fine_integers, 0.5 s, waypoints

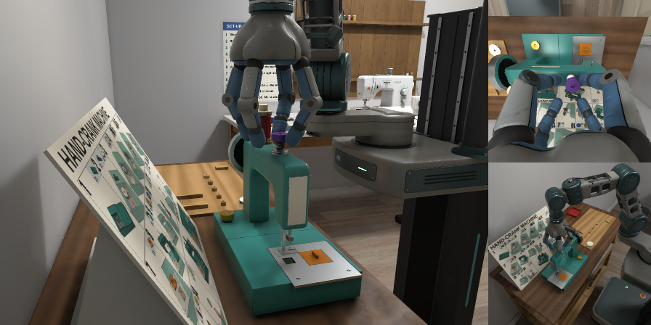R 477 302 227, 0 0 -100, 71 71 0, 46, tips 0 -32 158, 36 0 158, 0 33 158, -32 0 158. Base. Camera 658 812 324, -26 -93 -26, -96 27 0
47731,30244,22683,-11969,-29014,-16,4639,0,-3212,15788,3583,0,15846,0,3327,15781,-3241,0,15755,0,0,0

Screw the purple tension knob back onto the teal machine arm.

44834,30925,22489,-12016,-29050,-20,4547,0,-3234,15743,3266,0,15703,0,3166,15760,-3214,0,15758,1,1,0
